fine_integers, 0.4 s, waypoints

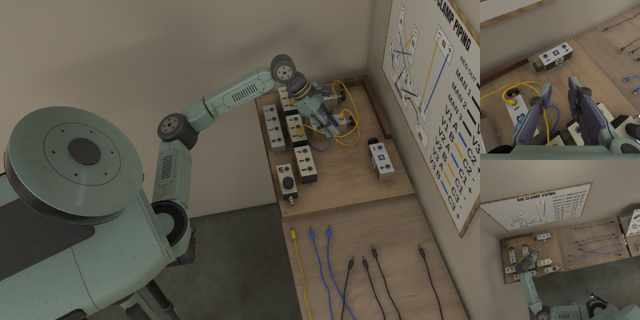R 815 157 164, 38 -50 -78, -79 -61 1, 30. Base. Camera 244 -646 1326, 19 58 -80, 88 -45 -12
81538,15682,16432,24306,-11838,8522,2966,0,0,0

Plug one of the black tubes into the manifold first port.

76023,3257,16168,20797,-19186,4076,2969,-7,21,1
